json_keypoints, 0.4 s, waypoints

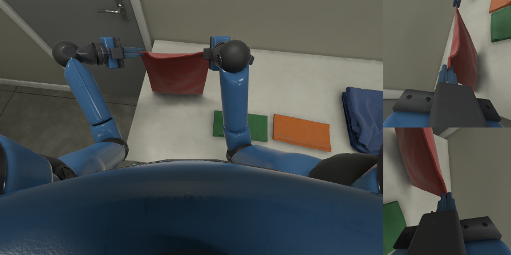R 561 -72 1181, 73 14 -67, 67 1 74, 3. L 573 191 1170, 48 -76 -43, -67 0 -74, 3. Base. Head 0 69. Camera 87 0 1653, 36 0 -93, 0 -100 0
{"right": {"points": [473.4, -88.3, 1260.5, 553.9, -71.6, 1172.3, 569.1, -71.5, 1189.1]}, "left": {"points": [515.5, 283.0, 1221.7, 565.2, 191.2, 1161.5, 580.7, 191.3, 1178.5]}, "base": [0.0, 0.0, 0.000], "head": [-0.002, 1.201]}

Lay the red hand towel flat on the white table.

{"right": {"points": [389.2, -87.8, 1180.2, 442.9, -71.0, 1073.7, 461.6, -70.9, 1085.4]}, "left": {"points": [419.4, 283.4, 1131.7, 450.9, 191.4, 1060.4, 470.4, 191.5, 1072.5]}}
